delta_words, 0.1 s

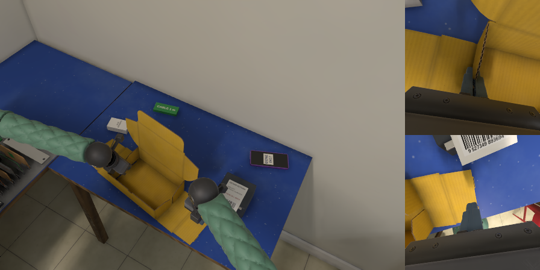R 47 1086 495, 2 100 4, 81 1 -59, 0. L -243 1135 740, 30 88 37, 79 0 -62, 2. Base. Camera 1154, 4 78 62, 100 -5 0

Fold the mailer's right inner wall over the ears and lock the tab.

R right 23 down 16 near 18 tipnear 2 ccw 1 tipleft 1 L down 10 near 1 ccw 1 close 2 B500500500
